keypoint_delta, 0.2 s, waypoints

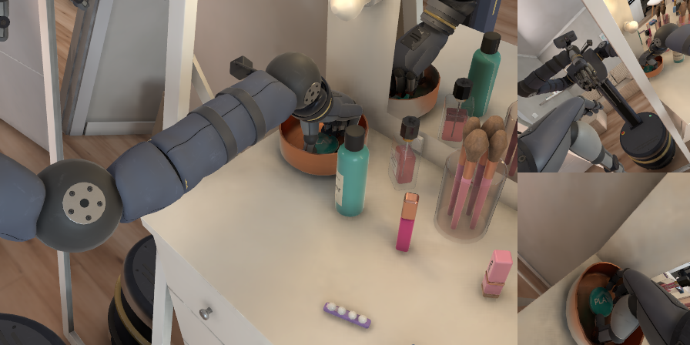R 69 616 697, 0 100 0, 60 0 80, 30, tips 16 17 107, 16 79 108, 6 45 62, -10 42 56, -22 42 51. L -315 367 704, 0 100 0, -74 0 -67, 96, tips 15 12 123, 21 -106 124, 4 -106 125, -13 -107 122, -28 -104 102. Camera 623, -4 69 72, 100 6 0

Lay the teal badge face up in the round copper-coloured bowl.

R500496500498500496503501504t500498500i500502502m500500500r500500500l501499500 L500500500
